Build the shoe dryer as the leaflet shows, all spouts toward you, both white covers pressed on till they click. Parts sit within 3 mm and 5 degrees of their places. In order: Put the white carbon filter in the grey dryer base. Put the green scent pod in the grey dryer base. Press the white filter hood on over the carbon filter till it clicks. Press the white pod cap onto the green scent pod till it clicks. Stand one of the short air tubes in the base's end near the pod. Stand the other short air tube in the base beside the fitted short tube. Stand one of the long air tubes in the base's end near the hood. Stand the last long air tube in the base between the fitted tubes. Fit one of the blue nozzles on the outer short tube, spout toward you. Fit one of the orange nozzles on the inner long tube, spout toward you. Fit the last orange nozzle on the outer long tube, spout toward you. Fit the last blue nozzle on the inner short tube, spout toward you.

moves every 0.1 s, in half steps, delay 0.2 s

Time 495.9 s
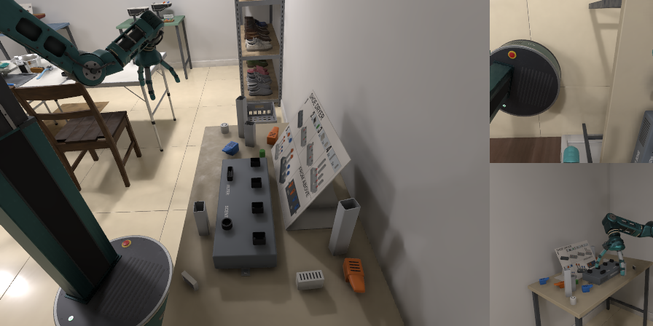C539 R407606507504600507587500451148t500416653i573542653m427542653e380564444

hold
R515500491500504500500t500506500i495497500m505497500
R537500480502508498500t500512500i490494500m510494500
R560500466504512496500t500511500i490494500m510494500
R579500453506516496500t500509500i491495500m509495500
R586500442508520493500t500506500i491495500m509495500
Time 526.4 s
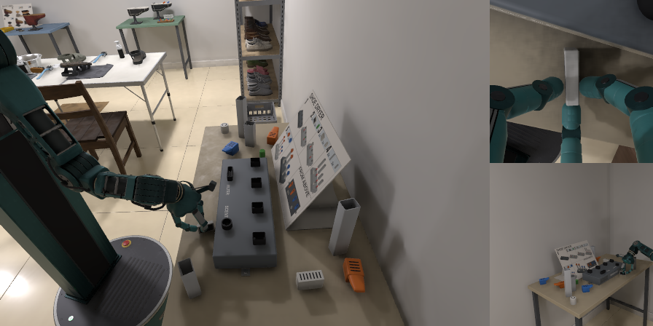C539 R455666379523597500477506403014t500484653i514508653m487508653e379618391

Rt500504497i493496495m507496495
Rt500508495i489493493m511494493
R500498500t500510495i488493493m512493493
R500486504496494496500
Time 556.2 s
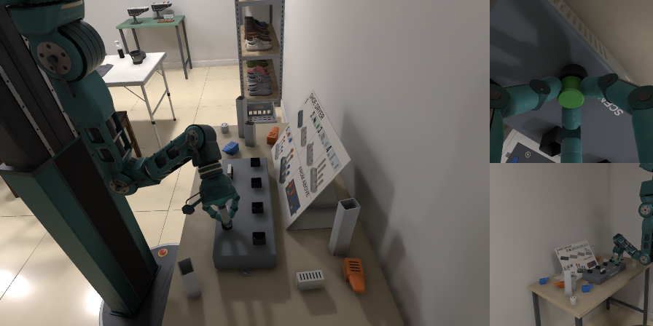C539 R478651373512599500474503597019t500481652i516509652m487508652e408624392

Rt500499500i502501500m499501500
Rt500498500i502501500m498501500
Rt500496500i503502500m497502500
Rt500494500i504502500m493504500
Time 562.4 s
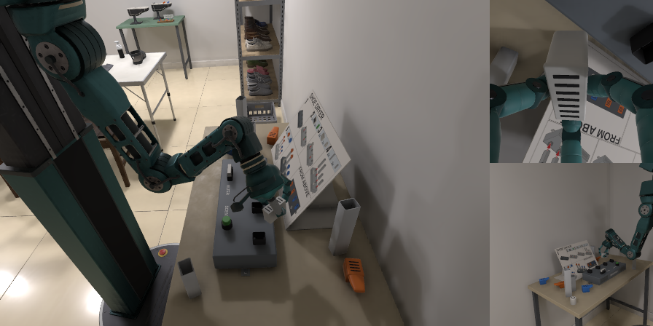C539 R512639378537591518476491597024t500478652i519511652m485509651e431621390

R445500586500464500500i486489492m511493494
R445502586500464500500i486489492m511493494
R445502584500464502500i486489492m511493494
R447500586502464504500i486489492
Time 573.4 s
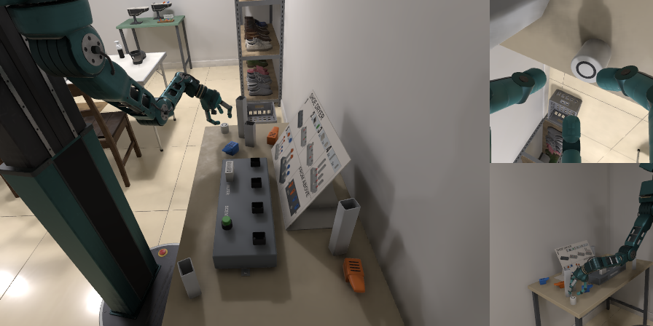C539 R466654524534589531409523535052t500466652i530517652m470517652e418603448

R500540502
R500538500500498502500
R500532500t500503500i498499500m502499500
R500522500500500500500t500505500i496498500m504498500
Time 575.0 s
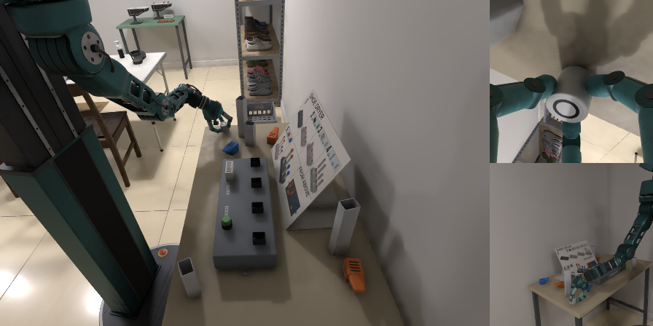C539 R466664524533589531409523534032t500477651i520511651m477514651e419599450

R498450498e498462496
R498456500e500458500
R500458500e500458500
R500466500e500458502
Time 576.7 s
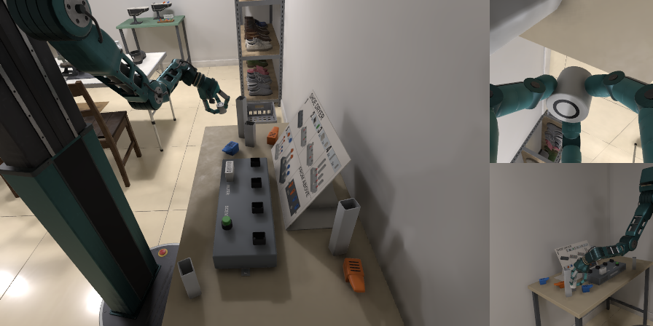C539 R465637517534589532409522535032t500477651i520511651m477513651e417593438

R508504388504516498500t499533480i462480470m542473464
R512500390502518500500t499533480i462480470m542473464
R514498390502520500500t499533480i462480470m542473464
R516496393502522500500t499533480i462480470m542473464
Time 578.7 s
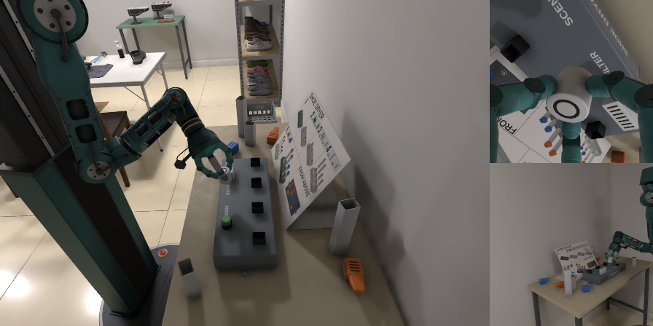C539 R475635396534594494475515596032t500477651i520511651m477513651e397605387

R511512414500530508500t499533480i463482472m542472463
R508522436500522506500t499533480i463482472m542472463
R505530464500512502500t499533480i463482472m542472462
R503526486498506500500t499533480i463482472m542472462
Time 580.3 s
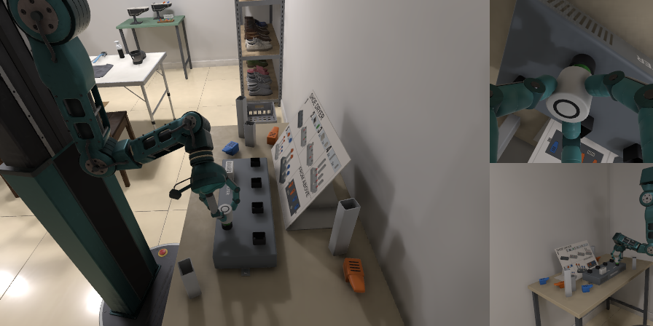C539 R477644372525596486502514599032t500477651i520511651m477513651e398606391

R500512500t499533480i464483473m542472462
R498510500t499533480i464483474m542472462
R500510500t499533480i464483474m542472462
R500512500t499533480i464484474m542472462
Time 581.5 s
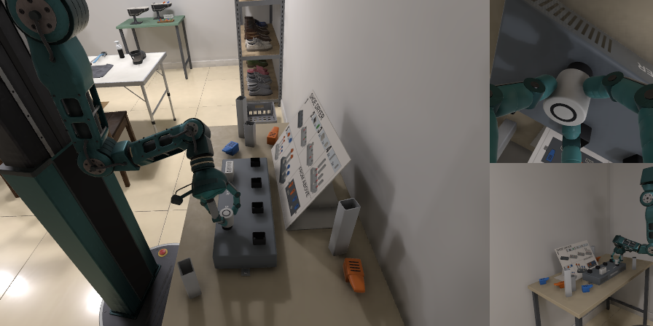C539 R476649372525596486502514599031t500477650i517510648m475514652e397606391

R504536498
R506538498500500500500i466480474m545474465
R508502498
Ri468482478
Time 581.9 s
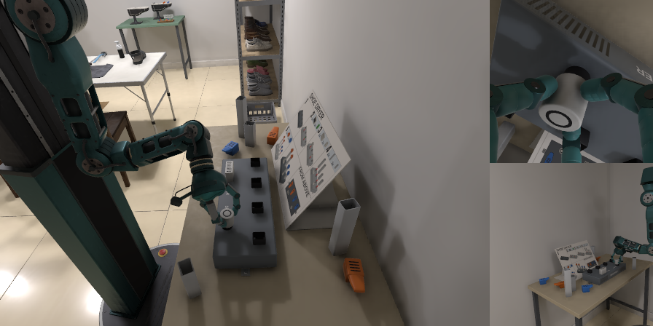C539 R476650373526596486502514599030t500477650i515509645m474515652e397606391

Ri468481473
hold
hold
hold
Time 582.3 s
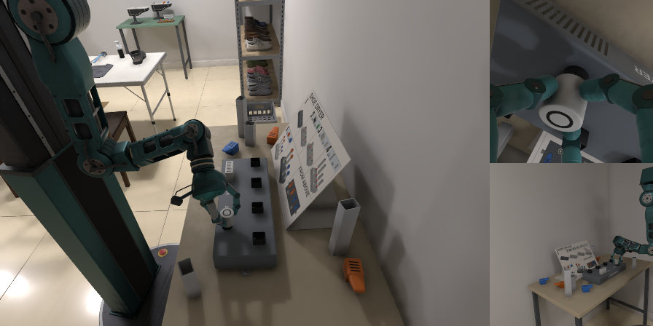C539 R476649373525596486502514599030t500477650i515508647m474515652e397606391

R508500496
R508494496
R508488496
R506482496
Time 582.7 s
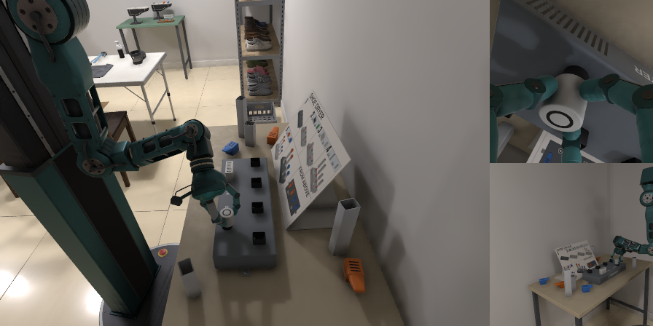C539 R476649373525596486502514599030t500477650i515508648m474515652e397606391

R504484498
R504484498
R504484498
R502486498
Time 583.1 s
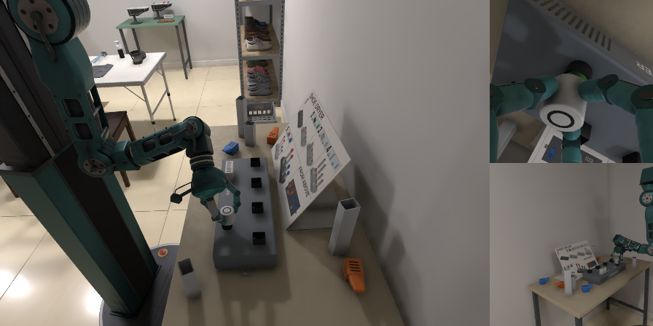C539 R476646372525596486502514599029t500477650i514508647m474515652e398606391

R496492500502502496500
R494496500506502492500
R494498500504500494500
hold
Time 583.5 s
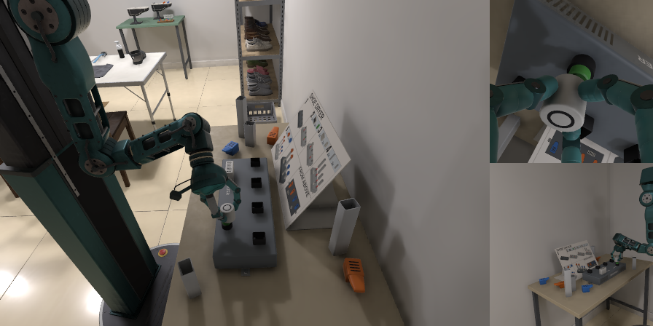C539 R477644372528595487503513599029t500477650i514508647m474515652e396606391

hold
hold
R500502500502500502500
R498504502508500508500
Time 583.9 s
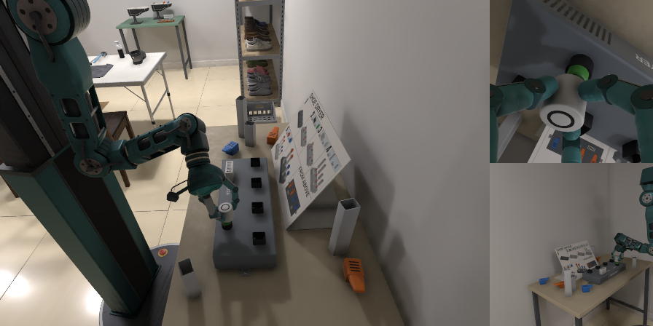C539 R476644372529595488503511599029t500477650i514508647m474515652e395605391

R498508502508500508500
R500510500504500504500
R498512500
R498510500
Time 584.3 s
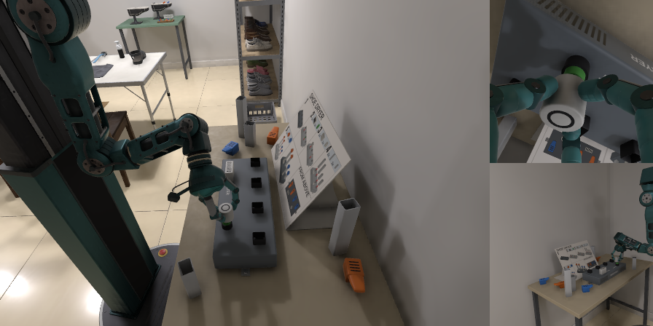C539 R476645373525596492503508600029t500477650i514508647m474515652e397606392

R500510500
R500512500
R500512500
R500512500
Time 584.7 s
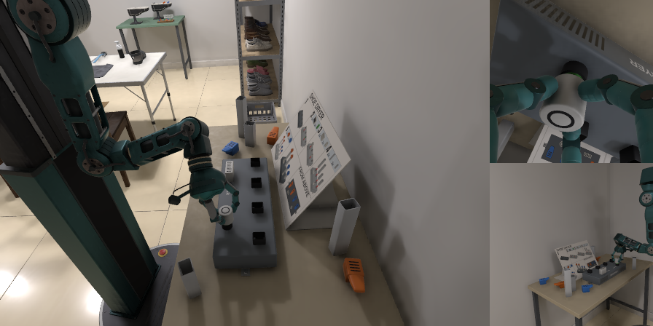C539 R475647373525597492503507600029t500477650i514508647m474515652e397606392

R500510500
R500510500
R500514500
R500518500
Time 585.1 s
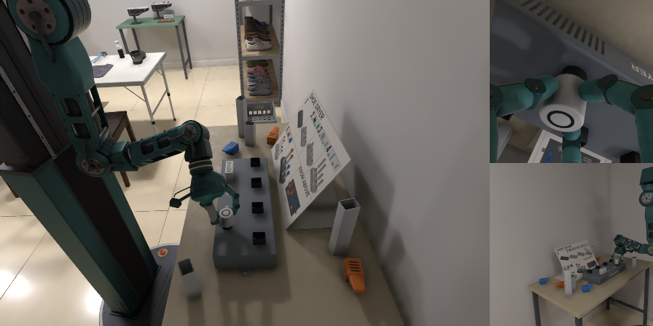C539 R475649373525596492503507600029t500477650i514508647m474515652e396605392

R500522500t500533480i469483475m545473464
R500526500
R500532500
R502536500
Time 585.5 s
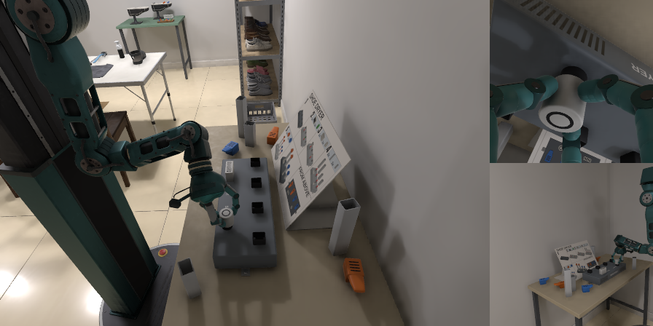C539 R475650373526596492503508600029t500477650i513508647m473515652e396605392

R502538500
R504500498
hold
R508504498500500500500
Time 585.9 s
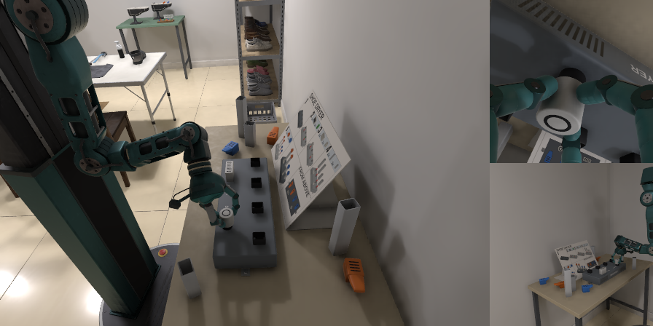C539 R475650373526596492503507600028t500477650i512507645m473516652e396606392

hold
hold
Ri471483475
R500500500500500502500
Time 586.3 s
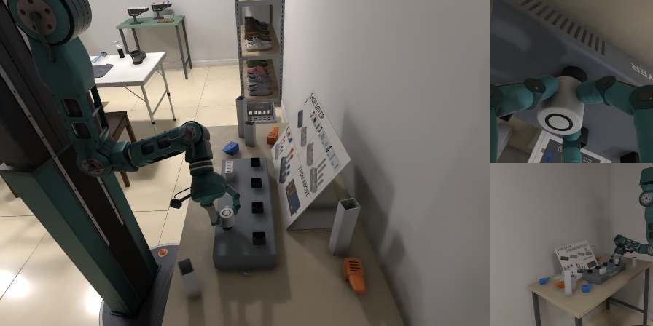C539 R476650373525596492503507600028t500477650i512507646m473516652e397606392

R498494500
R500488500i470483474
R500484500
R500484500
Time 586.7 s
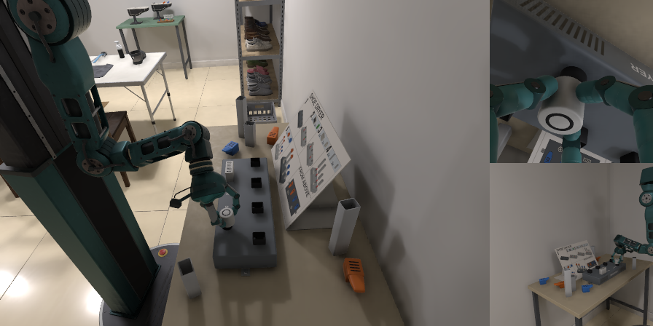C539 R475649373524597492503507600028t500477650i512507647m473516652e397606392

R500486500
R500484500502500502500
R500480502504500504500
R498484502504500504500i470483472
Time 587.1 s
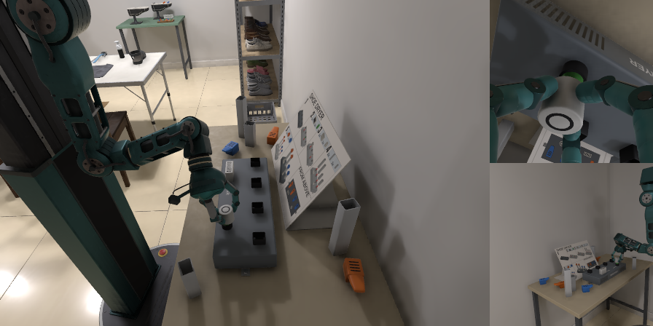C539 R475646373524597493503507600028t500477650i512507647m473516652e398606392

hold
R500498498500500502500
hold
hold
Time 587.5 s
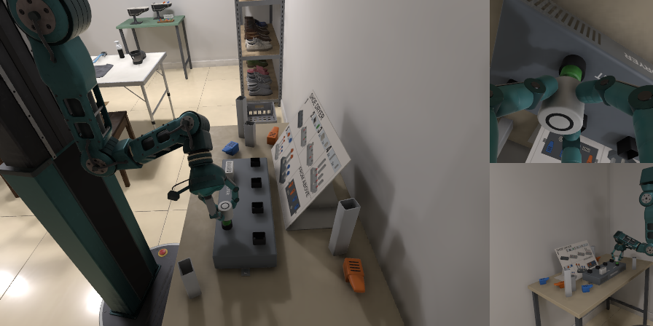C539 R475643373522597495502505600028t500477650i512507647m473516652e400606392

R500504500
R500508500
R500512500502500502500
R500512500
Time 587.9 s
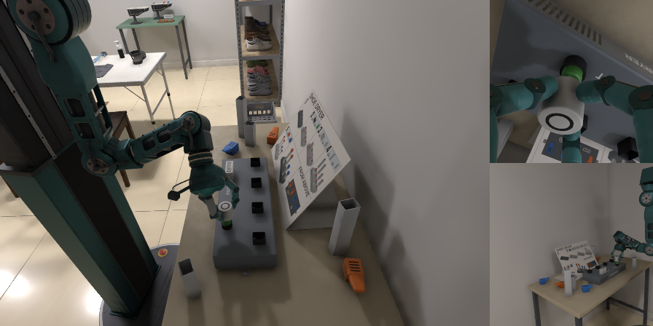C539 R475643373522597494502505600028t500477650i512507647m473516652e400606392

R500510500
R500512502
R500512502i469482471
R500510500
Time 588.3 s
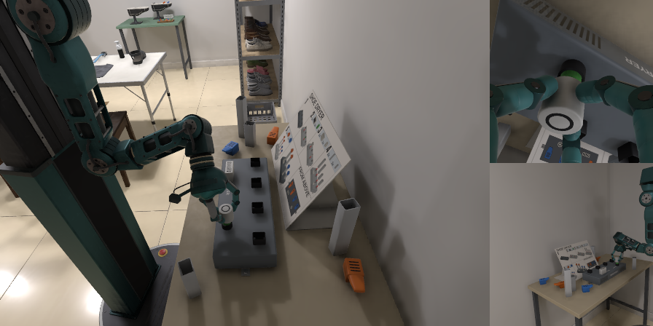C539 R475646373521598495503504600028t500477650i512507647m473516652e399606392

R500510500
R500512500
R500512500
R500510500
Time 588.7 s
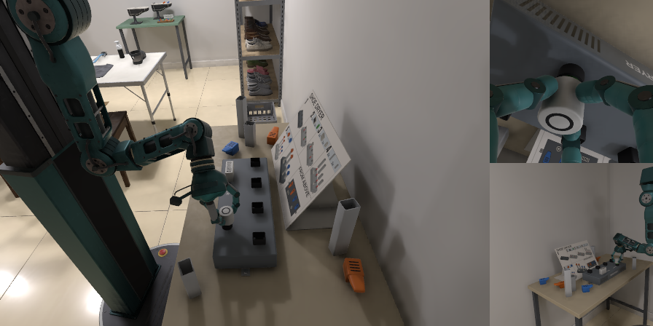C539 R475648373521598495503504600028t500477650i512507647m473516652e399606392

R500510500
R500514500
R500518500
R502522500
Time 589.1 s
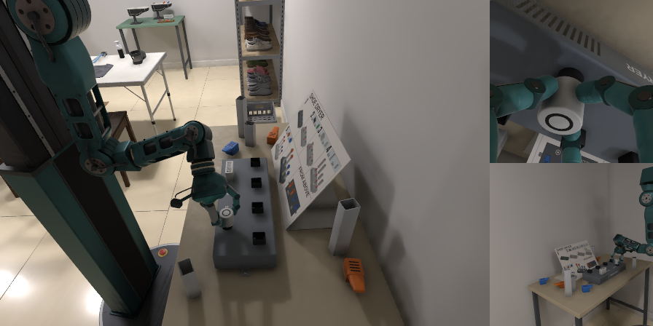C539 R475650373521598495502504600028t500477650i511507646m473516652e399606392

R502528500i471483476
R502532500
R502536500
R504502498
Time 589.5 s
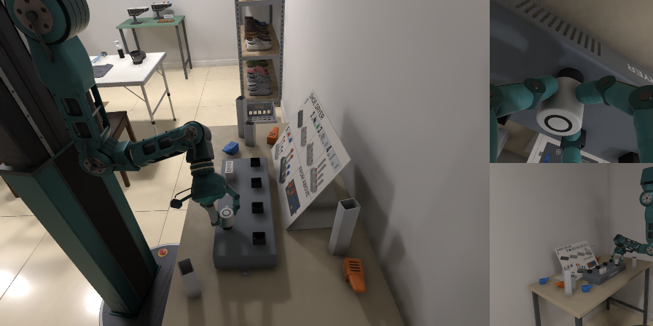C539 R475650373522597495503505600028t500477650i511507646m473516652e398606392

hold
hold
hold
hold
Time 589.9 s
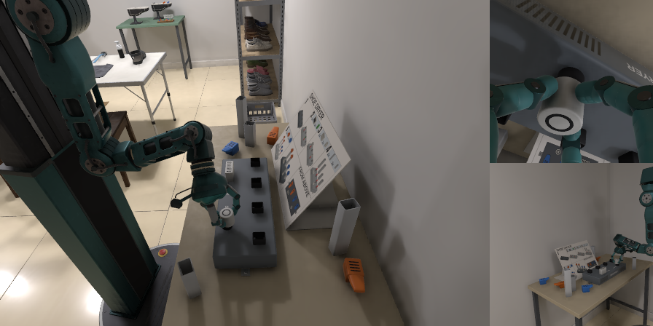C539 R476650373521598495502504600028t500477650i511506646m473516652e399606392

hold
R498498502
R498492502
R500486500i471483474
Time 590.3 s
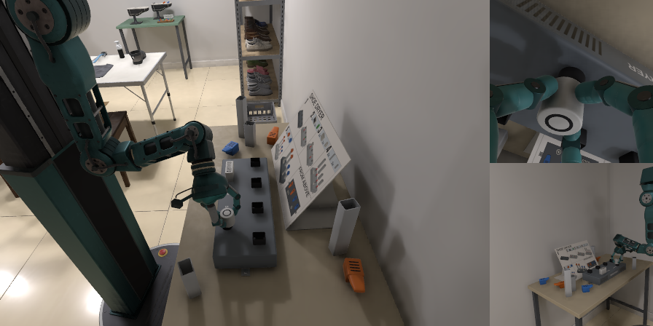C539 R476650373521598495502504600028t500477650i511506647m473516652e399606392

R500482500
R498484500
R500486500
R498488500
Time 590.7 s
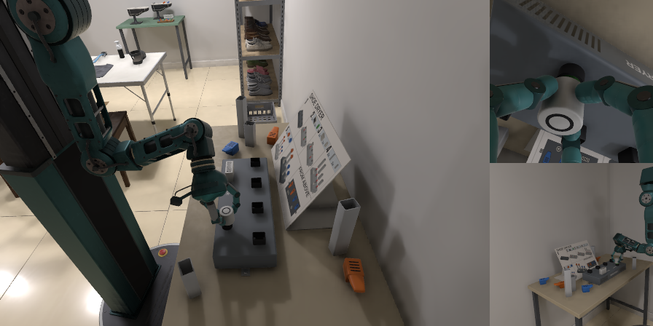C539 R475647373521598495502504600028t500477650i511506647m473516652e399606392

R496488500500500502500
hold
hold
Ri471483473
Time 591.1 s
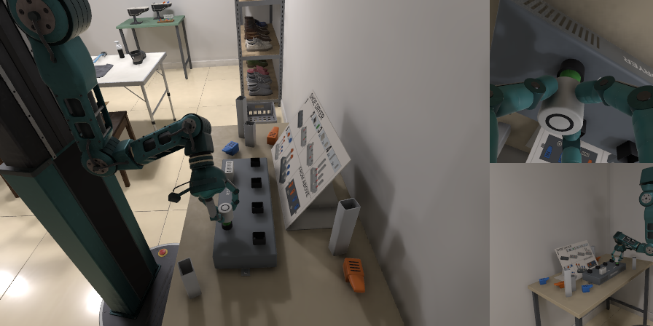C539 R475644373520598495502504600028t500477650i511506647m473516652e400606392

hold
hold
R498502498502500500500
R496506498504502502500
R496510498
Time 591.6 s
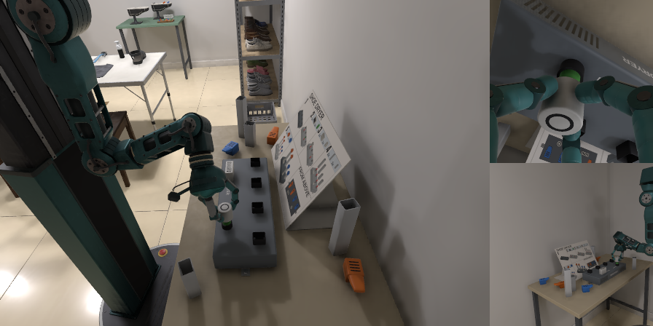C539 R475644373520598496502504600028t500477650i511506647m473516652e400606392

R500512498
R500512500
R500510500
R498510500i470483472
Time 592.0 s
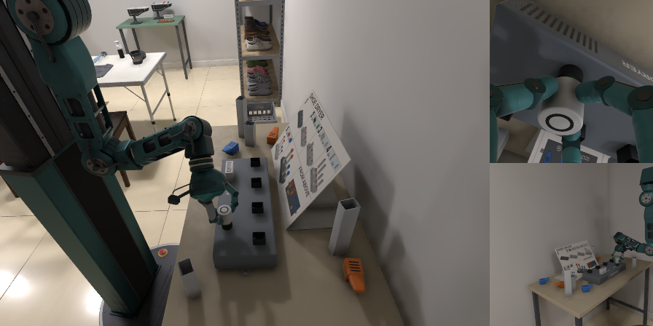C539 R474647373519598497503503600028t500477650i511506647m473516652e400606392

R498512500
R500512500
R502510500
R500510500
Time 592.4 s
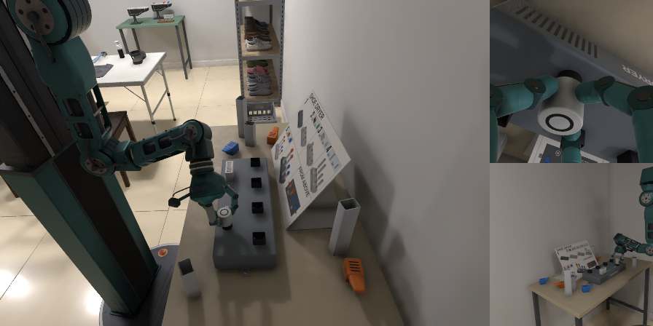C539 R474649373519598497503503600028t500477650i511506647m473516652e399606392

R500512500
R500516500
R500520500
R500524500
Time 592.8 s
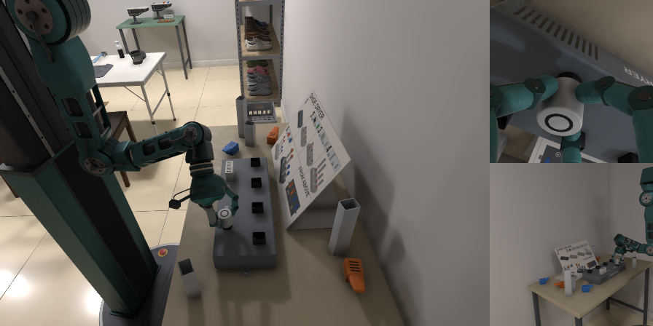C539 R474650372520598497503503600028t500477650i511506646m473516652e398606392

R500528500i472484476
R502530500
R502532502
R500520500
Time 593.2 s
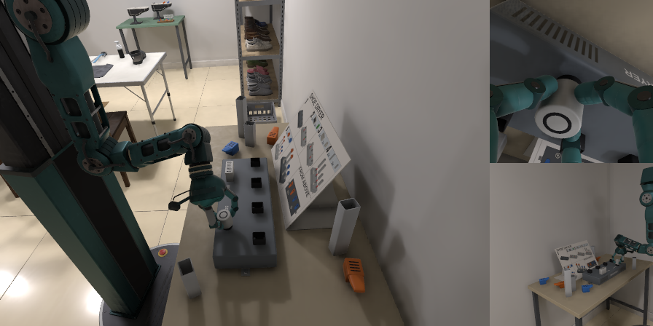C539 R474653373521598497503502600028t500477650i511506646m473516652e398606392

R498514498
R498518498
R498524498
R498528498
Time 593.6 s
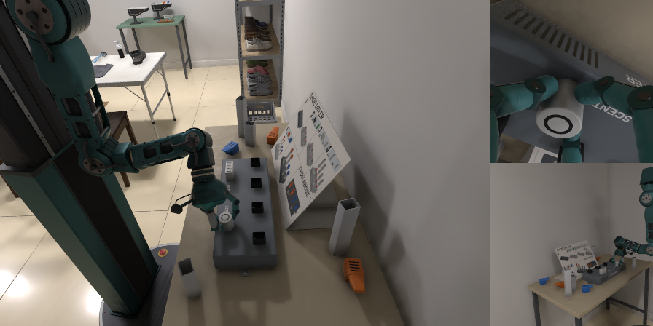C539 R474655373520598496503503600027t500477650i510506646m472516652e398606392

R498530498
R498530498
Ri474485479
hold
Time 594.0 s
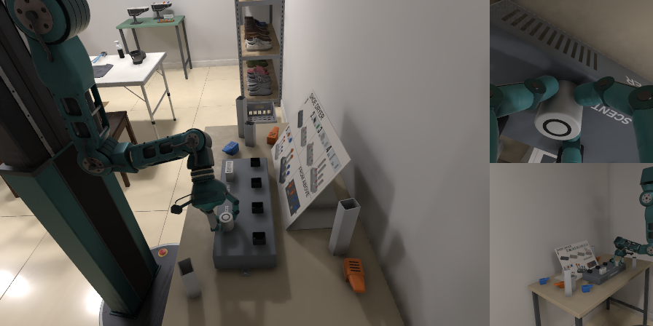C539 R474655373521598496503503600027t500478650i510506644m472516653e398606392

hold
R500510496
R500494496
R498492496
R498494498i473484477
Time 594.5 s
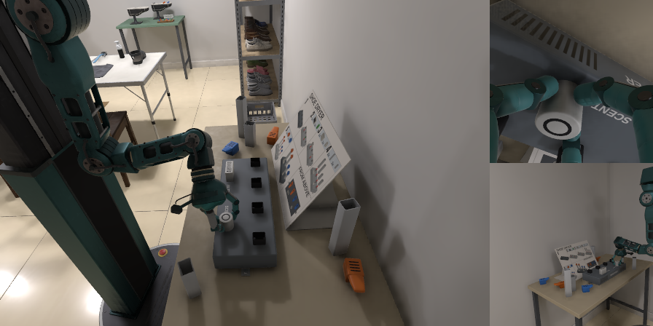C539 R474655373519598497503503600027t500478650i510506645m472516653e398606392

R498494498
hold
hold
R500500500500500500500
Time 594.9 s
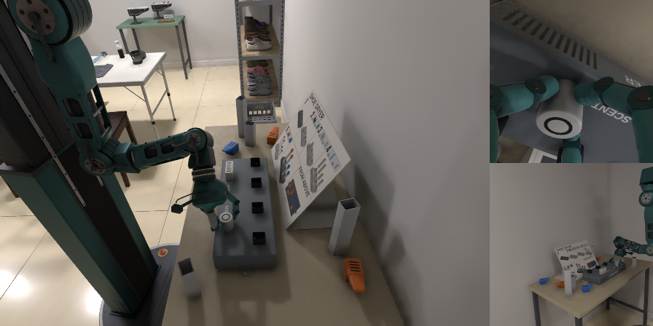C539 R474655373519598497503503600027t500478650i510506645m472516653e398606392

hold
hold
hold
R500500500500500500500
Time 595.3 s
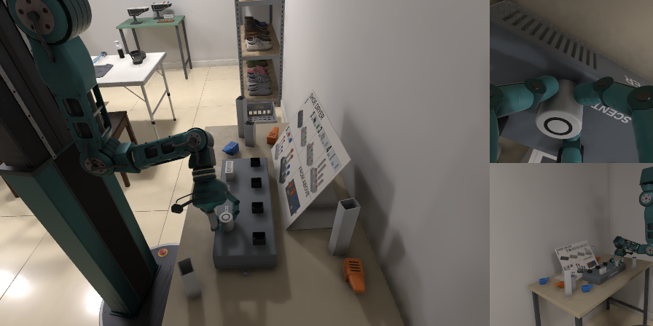C539 R474655373518598497503503600027t500478650i510506645m472516653e399606392

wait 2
Ri472484476m548473463
Rt500524488i479488484m537479478
R500496498t500507497i493496496m512493496
R498494498500500498500t500499500i501500500m500500501
R498494498t500499500m499500500
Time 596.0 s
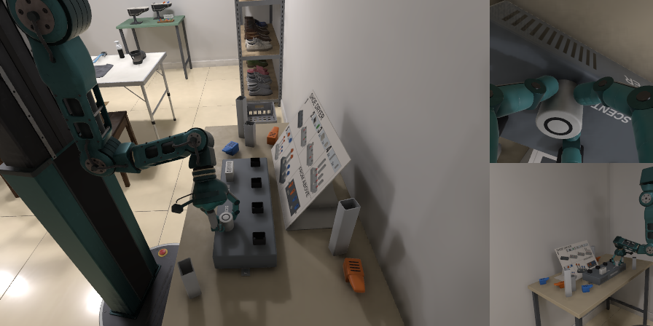C539 R474655373518598497503503600028t500477650i510506646m472516653e399606392

Rt500499499i502501500m499500499
Rt500498500i502501500m499500499
Rt500493500i509505502m497502499
Rt500492502i514508505m497502499
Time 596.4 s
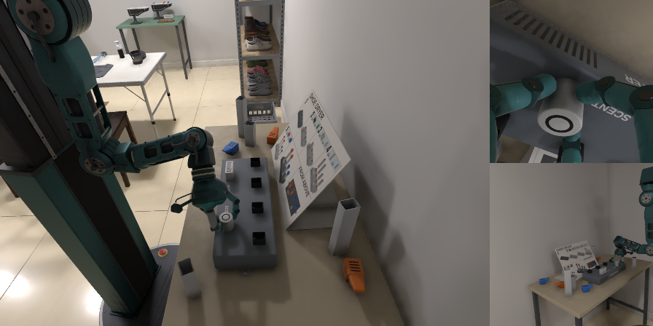C539 R474654373519598497503502600033t500475650i512507646m469518654e398606392

Rt500493502i514508505m498501499
Ri510506504m501499500
Rt500497501i506504502m503498500
Rt500498500
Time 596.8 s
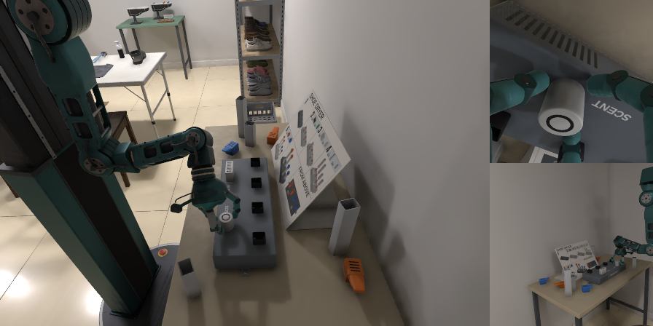C539 R474654373519598497503503600051t500467652i525515651m466520653e398606392

Ri502501501
hold
Ri501501500m502499499
R500494500t500498500i503502500m500500499
R500472498
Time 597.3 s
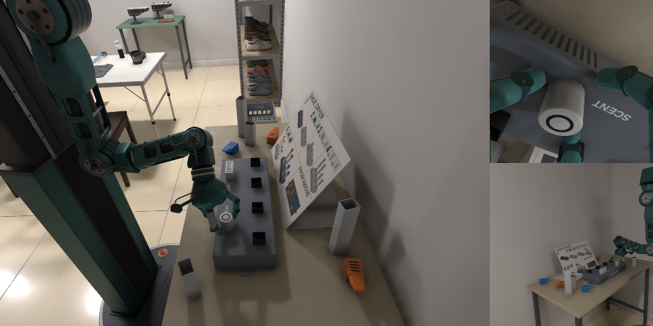C539 R474654373519598497503502600054t500465652i530517653m468518653e398606392

R496448492498502500500t500498500m499500500
R485440469492516500500
R472442443486528497500
R463456425486538499500
